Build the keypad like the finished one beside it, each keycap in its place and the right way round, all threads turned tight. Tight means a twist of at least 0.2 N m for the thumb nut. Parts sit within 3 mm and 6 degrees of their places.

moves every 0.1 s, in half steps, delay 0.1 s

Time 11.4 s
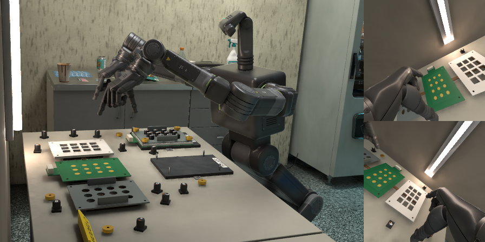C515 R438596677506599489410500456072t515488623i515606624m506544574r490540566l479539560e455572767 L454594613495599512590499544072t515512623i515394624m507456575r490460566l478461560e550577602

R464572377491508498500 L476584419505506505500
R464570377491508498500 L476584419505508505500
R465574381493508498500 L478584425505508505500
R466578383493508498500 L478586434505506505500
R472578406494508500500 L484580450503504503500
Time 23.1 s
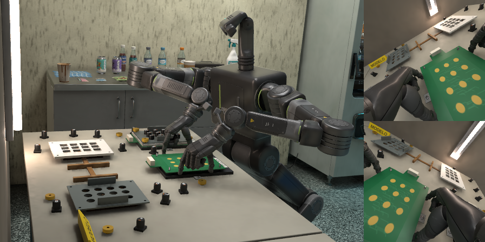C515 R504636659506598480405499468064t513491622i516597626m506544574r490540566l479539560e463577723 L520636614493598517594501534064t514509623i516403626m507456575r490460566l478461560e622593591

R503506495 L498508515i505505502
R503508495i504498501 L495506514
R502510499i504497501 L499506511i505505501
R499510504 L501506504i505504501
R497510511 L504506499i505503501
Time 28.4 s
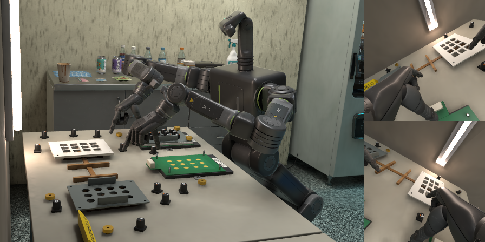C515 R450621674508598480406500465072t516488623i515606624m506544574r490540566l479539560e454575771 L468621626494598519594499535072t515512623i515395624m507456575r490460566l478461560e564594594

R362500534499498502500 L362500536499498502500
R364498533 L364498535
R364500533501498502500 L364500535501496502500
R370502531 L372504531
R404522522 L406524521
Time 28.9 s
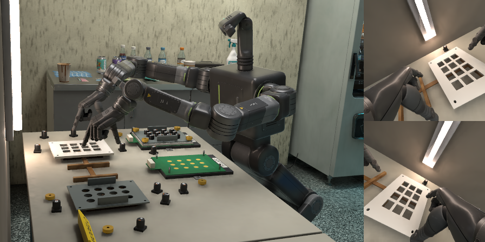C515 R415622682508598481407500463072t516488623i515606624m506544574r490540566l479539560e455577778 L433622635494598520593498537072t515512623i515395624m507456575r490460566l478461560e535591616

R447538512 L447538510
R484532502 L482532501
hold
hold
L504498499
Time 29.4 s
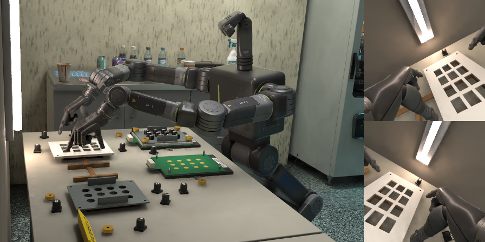C515 R408628684507598480407500463072t516488623i515606624m506544574r490540566l479539560e455580777 L426628637493598519593500537072t515512623i515395624m507456575r490460566l478461560e530593623

hold
hold
hold
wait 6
R503496497 L505496496
hold
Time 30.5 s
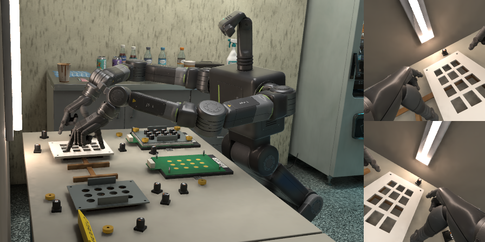C515 R407628684507598480407499463072t516488623i515606624m506544574r490540566l479539560e455580777 L426628637493598519593500537072t515512623i515395624m507456575r490460566l478461560e530593623

hold
hold
hold
R504512499500498500500 L506512498
R503526497 L506526498
R501536498 L505536496e504514499
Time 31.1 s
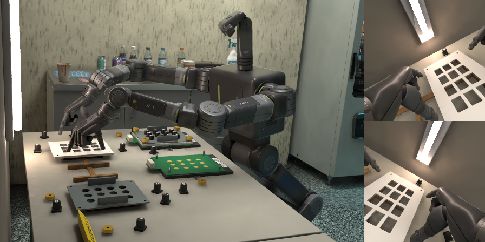C515 R408630683507598481407500463072t516488623i515606624m506544574r490540566l479539560e455581777 L426631636493598519593500537072t515512623i515395624m507456575r490460566l478461560e531594622

R501532498 L503530497
R504524499 L504522499
R507512494 L502512506
R508502490 L499502511
R509498487 L497498513
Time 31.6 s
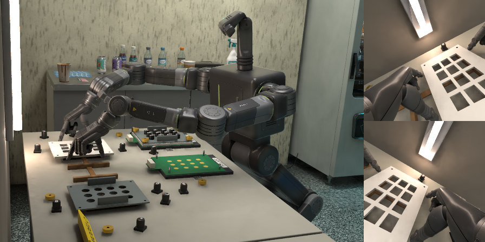C515 R408636682507598480407500463072t516488623i515606624m506544574r490540566l479539560e455583776 L426636637493598519593500537072t515512623i515395624m507456575r490460566l478461560e531596623

R509498487 L497498513
R507498488 L499498511
R506496490 Li500499500
R507494494 L502494506
R505480495i503500500 L502480506t504500500i502499500
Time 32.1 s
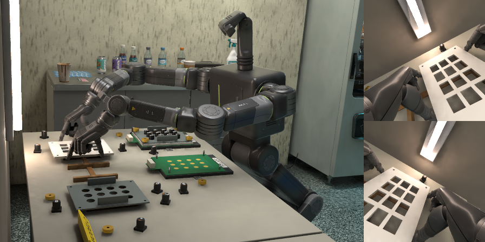C515 R409636681507598481407500463072t512488623i513606623m506544574r490540566l479539560e454583774 L425636638493598519593500537072t512512623i514395624m507456575r490460566l478461560e530596624

R505464495t504500500 L502464506
R505444495t505500500 L502446506
R507438496i503500501 L504438505501500502500t505500500i503499500
R507442496t505499500i503499501e501472496 L502442508
R507456496t505499500i503499501 L502456508t506500500
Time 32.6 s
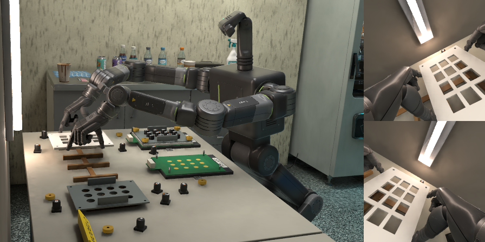C515 R408626681507598481407500463072t513488623i514606623m506544574r490540566l479539560e455579775 L425626638492598519593500538072t513512622i514394624m507456575r490460566l478461560e529591624

R507472494t505499500 L502472506t507500500i503500500
Rt506500500i504499500
Rt506501500 L502494506t507500500i503499500
Rt507502500 Lt507500500
Rt508504501i503498501 Lt507499500
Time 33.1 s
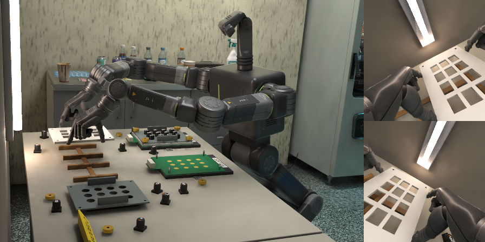C515 R408623681507598481407500463071t514488622i515606623m506544574r490540566l479539560e455577774 L425623638492598519593500538072t514513622i515395624m507456575r490460566l478461560e529589624

Rt506503501i503496502 Lt506499500
Rt504503501i503494503 Lt505498501i503498500
Ri503492503 Lt509497501
Rt508502501i503491503 Lt504496501
Rt503503500 Lt508497501
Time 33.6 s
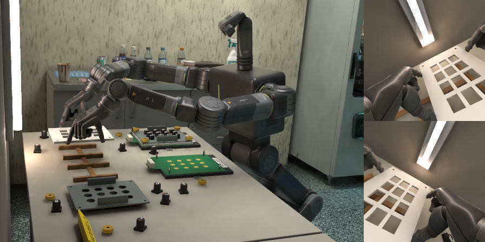C515 R408623681507598481407500463070t515489622i515603624m506544574r490540566l479539560e455577775 L426623638493598519593500538071t513511622i515394624m507456575r490460566l478461560e529589624

Rt505503500i503492502 Lt502496500
Rt499503500 Lt506498500
Rt502502500
Lt508498501i502500500
Rt502501501i504495502
Rt500501501i504494502
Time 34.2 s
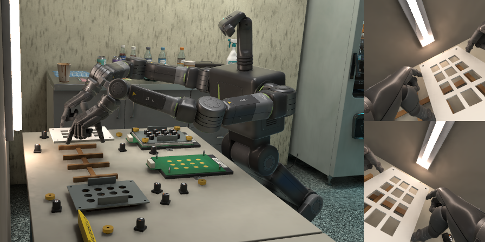C515 R408623681507598481407500464066t515491622i515600625m506544574r490540566l479539560e455577774 L426623638492598519593500538071t511511622i516394623m507456575r490460566l478461560e529589624

R526494489t504501501 L518496503i502500500
R548494485 L541496497
R579494476t504501500 L572496489e551512436
R604494470500498500500t506501500i504495501 L595494484e568512423
R622494467t505500500 L613494482502502499500
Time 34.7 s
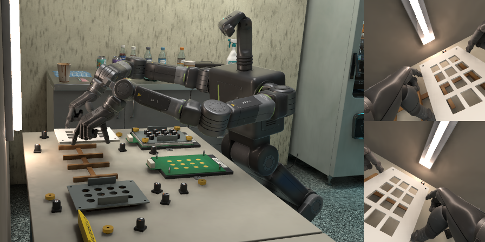C515 R417623679507598481407500464065t516491623i515599626m506544574r490540566l479539560e455576775 L435623636492598518593500538071t511511622i516394623m507456575r490460566l478461560e539592612

R627494465 L619496480i502501500
R628496467t503501500 L619498482i502503501
R627496465499498498500 L619496480i502504502
R628496467 L619496480504502499500i502506502
R629494465i503495502 L621496479i502507502e603502453
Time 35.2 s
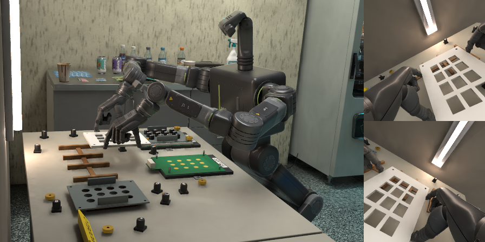C515 R447622672507598481406500465065t516491623i515598625m506544574r490540566l479539560e454574767 L464623629492598519593500537070t511511622i515395624m507456575r490460566l478461560e563596595

R630494467i503494502 L621498481i502507502e609498460
R630496467500498500500 L621498481i502506502e613494467
R628496467i504494501 L621496481i503507502
R628496467t504502501i504495501e516478400 L621498481
R626494468499498498500i504496501 L619496482i504506502
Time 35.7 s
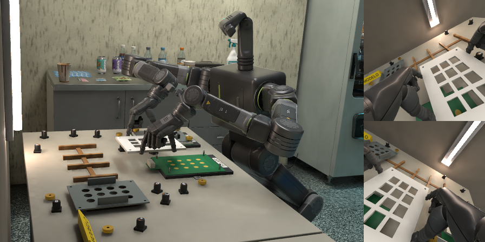C515 R477623665507598482406500465064t514491622i515597626m506544574r490540566l479539560e456571747 L494623622492598520593500537069t511512621i514401625m507456575r490460566l478461560e593595587

R625496470i504497501 L618498482503504497500i504506502
R615504473499500498500t505501500 L606504486
R599514475 L592516489t502496501
R568528483 L562528498t506497501
R535536491t505502500 L530536504t502497501i505504501
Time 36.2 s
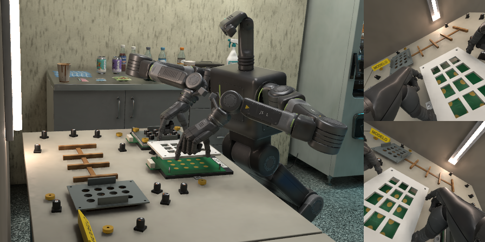C515 R504624659507598483406501465065t514491622i516597626m506544574r490540566l479539560e464570725 L520625616493598520593499537066t512510622i514403626m507456575r490460566l478461560e621591590

R511526495t505502501 L509528510t507498501
R503510497
hold
Lt505499500
Rt505500500 Lt506499500
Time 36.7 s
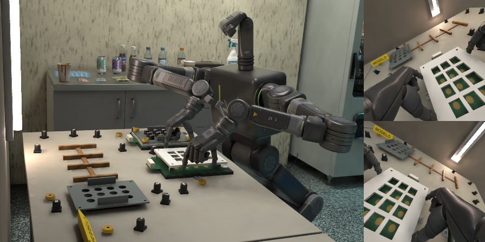C515 R506629659508598482406501466064t513491623i516596626m506544574r490540566l479539560e464572723 L522630616494598520593498537064t513509623i515403626m507456575r490460566l478461560e623591591

Ri503498501 Li505504501
hold
Rt505501500
Ri504499500
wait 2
Rt506500500i504499501 Li504505501
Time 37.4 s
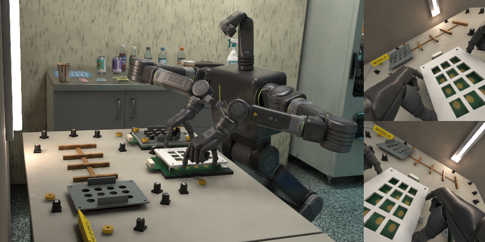C515 R506629659508598483406501465064t513492622i515597626m506544574r490540566l479539560e464572723 L522630616494598520593498537064t514509622i516403626m507456575r490460566l478461560e623591591

hold
Ri504498501 Li504505502
Li504506502
Li504505501
Li504505501
Ri504499500 Li504504501
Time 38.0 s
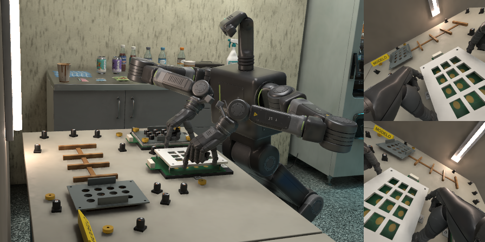C515 R506629659508598483406501465064t513491622i515597626m506544574r490540566l479539560e464572723 L522630616494598520593498537064t514509622i516404626m507456575r490460566l478461560e623591591

R501496496 L492498510501504502500i504503501
R497496497499504498500 L482496511500508500500
R495498497i504499501 L480498510502510499500
R499500496498502499500 L486498510
R501500496i504498501 L495502512
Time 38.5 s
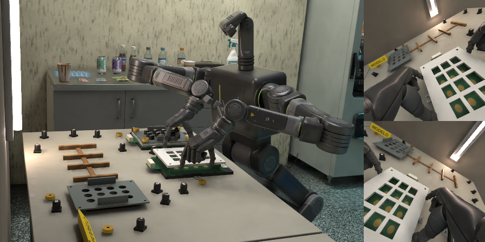C515 R505630659508598483405502468064t513491622i515597626m506544574r490540566l479539560e464572724 L520630615495598521594498534064t514509622i516404626m507456575r490460566l478461560e620592590

R505500496i504497501 L499502513i503503501
R505504496 L499506513
R503510497 L499510513
R503510497 L497510513i504502501
hold
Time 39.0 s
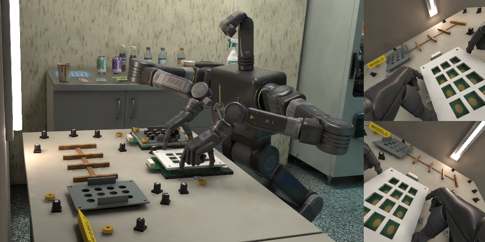C515 R505632659508598483405502468064t513491622i515597626m506544574r490540566l479539560e464574723 L520632615495598521594498533064t514509622i515404626m507456575r490460566l478461560e621592590

hold
Li504502500
Ri505497501 Li504501500
L499496511i504500500
R503496495 L499498511
R503500495 L499500513501500502500i504501501
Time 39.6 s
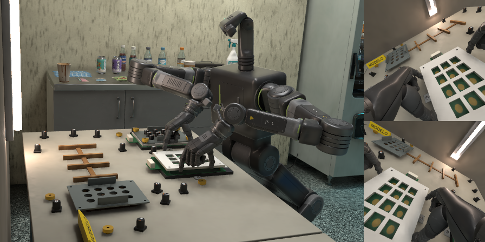C515 R505632659508598482405502468064t514491622i516597626m506544574r490540566l479539560e464574723 L520633615495598521594498533064t514509622i515403626m507456575r490460566l478461560e621593590

R503502495 L497502513i504502501
R503502495i504497501 L497502511
R503502495 L499502511
R505502495 L501502510
R507502496 L501502512
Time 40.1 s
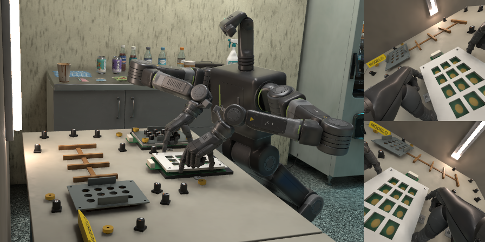C515 R505634659508598482405502468064t514491622i516596626m506544574r490540566l479539560e464574723 L520634615494598521594498534064t513508622i515403626m507456575r490460566l478461560e621593591

R505504496 L499504513
R502504499 L499504511
R501500504 L499502504
R498496509 L501498498
R497496513 L504498493
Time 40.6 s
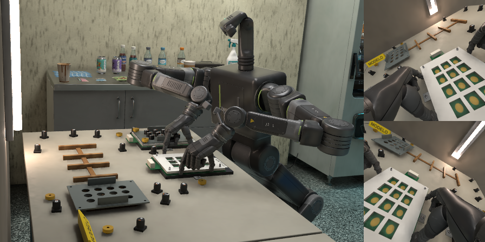C515 R504635659508598482405502468064t516491622i518596626m506544574r490540566l479539560e463575724 L520635615494598521594498534064t516509623i517403626m507456575r490460566l478461560e622593591

R495484514i502498500 L504484493
R499458511t499498501i501499500 L503456497t500501500
R500436506t497497501i497508499 L502432499t497503501i498494499
R501428504i496511498 L501428502t497503501i497491498
R501442502t498499500i496509498 L501442502t498502500i497492498
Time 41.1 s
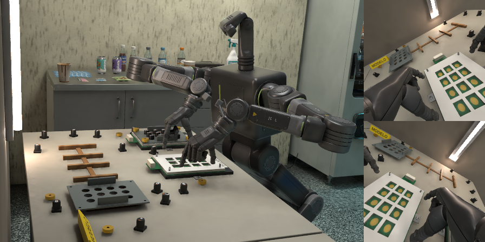C515 R504625661508598482406502467070t516488623i517601625m506544574r490540566l479539560e463569727 L521625613494598521594499533069t516511623i517399625m507456575r490460566l478461560e622591591

R499468502i498504499 L501468502t499501500
R499490502 L501488502i499498499
hold
hold
hold
hold
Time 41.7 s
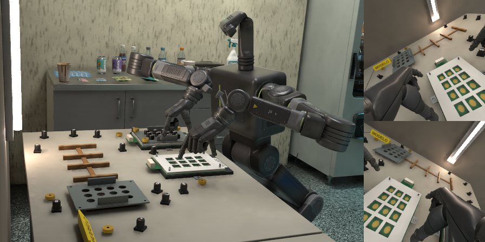C515 R504621661508598482406502467071t515488623i515603625m506544574r490540566l479539560e463567727 L521621613494598521594498533072t515512623i516395624m507456575r490460566l478461560e621590590

hold
hold
hold
hold
hold
hold
hold
R499498504 L499498504
L497498505
R499498504
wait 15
